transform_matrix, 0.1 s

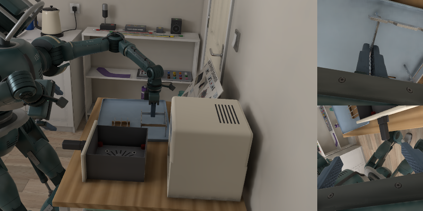R 409 -171 1079, -14 70 -70, 27 -65 -71, 110. L 499 374 843, 0 0 -100, 45 -89 0, 5. Base. Camera 1090 -911 1587, -36 82 -44, 90 43 5
right matrix: 0.953 0.266 -0.142 0.409 0.287 -0.655 0.699 -0.171 0.093 -0.708 -0.700 1.079; gripper: 0.110
left matrix: 0.891 0.454 -0.002 0.499 0.454 -0.891 0.001 0.374 -0.001 -0.002 -1.000 0.843; gripper: 0.005
base: 0.000 0.000 0.000

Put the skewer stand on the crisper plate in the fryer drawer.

right matrix: 0.954 0.266 -0.142 0.409 0.287 -0.655 0.700 -0.171 0.093 -0.708 -0.700 1.079
left matrix: 0.891 0.454 -0.002 0.499 0.454 -0.891 0.001 0.374 -0.001 -0.001 -1.000 0.844; gripper: 0.000
